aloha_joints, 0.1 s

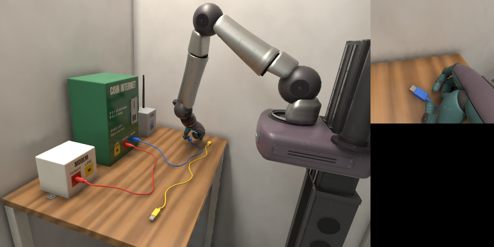R joints 5 61 -10 104 116 -38 6, 448 -241 19, 28 -24 -93, -64 -77 0, 11, tips 18 28 107, 17 65 108, 7 43 75, -10 40 66, -21 39 59. Torso joints 791. Camera 182 748 464, 27 -90 -34, -95 -31 6
[0.095, 1.056, -0.171, 1.811, 2.019, -0.663, 0.107, 0.11, 0.018, 0.028, 0.107, 0.017, 0.065, 0.108, 0.007, 0.043, 0.075, -0.010, 0.040, 0.066, -0.021, 0.039, 0.059, 0.791]

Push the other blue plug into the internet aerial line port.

[0.135, 1.111, -0.125, 1.722, 2.131, -0.748, 0.094, 0.11, 0.018, 0.028, 0.107, 0.017, 0.065, 0.108, 0.007, 0.044, 0.075, -0.010, 0.041, 0.066, -0.021, 0.039, 0.059, 0.791]
